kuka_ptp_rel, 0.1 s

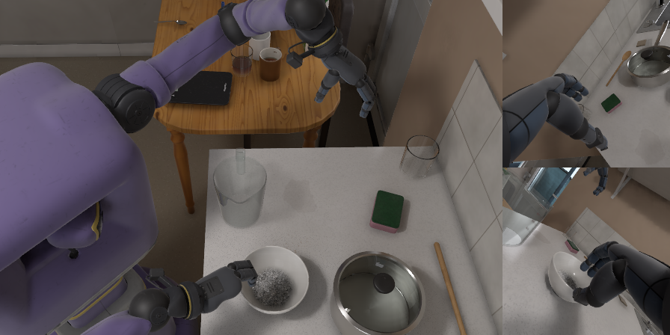R joints 89 6 -97 92 -137 23 -135, 459 192 102, 16 45 -88, 30 83 48, 32, tips 16 16 105, 26 64 106, 7 64 106. L joints 14 96 28 103 82 -94 35, 408 540 325, 0 -1 -100, -91 -41 0, 77, tips 17 6 106, 26 -87 106, 7 -87 106. Torso joints 346. Camera 738 -64 968, -42 44 -79, 72 69 0

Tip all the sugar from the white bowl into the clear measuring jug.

R: PTP_REL {A1 -1.44, A2 -0.68, A3 -0.15, A4 -1.25, A5 -1.19, A6 -0.49, A7 -0.17}
R: GRIP(25.1)
R: SET_thumb({thumb_x 0.0, thumb_y 1.2, thumb_z 0.0})
L: GRIP(77.0)
